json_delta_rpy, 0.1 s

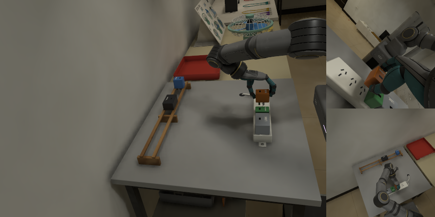R 351 -37 893, -23 0 -97, -97 -1 23, 42, tips 13 11 105, 18 65 105, 3 66 105. Base. Camera 370 843 1399, 34 -79 -51, -94 -28 -18

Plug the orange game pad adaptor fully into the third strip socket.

{"arm": {"position": {"x": -0.3, "y": 2.7, "z": -6.7}, "grip": 0.34}}
